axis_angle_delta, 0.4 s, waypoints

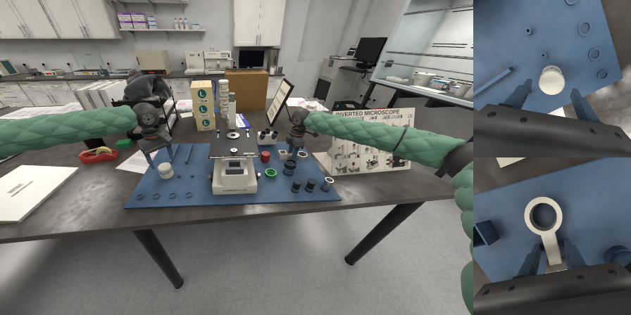R 831 -317 918, -1 0 -100, -100 -2 1, 46. L 699 309 991, 0 0 -100, -73 69 0, 76. Base. Head -1 36. Camera 151 -2 1418, 80 -2 -60, -3 -100 0

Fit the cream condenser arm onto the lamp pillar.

right position: 0.0 0.0 0.0; rotation: 0.08 -0.28 -0.96 0.6; gripper: 0.0
left position: 0.0 0.1 0.0; rotation: -0.06 0.09 0.99 0.3
base: 0.0 0.0 0.0
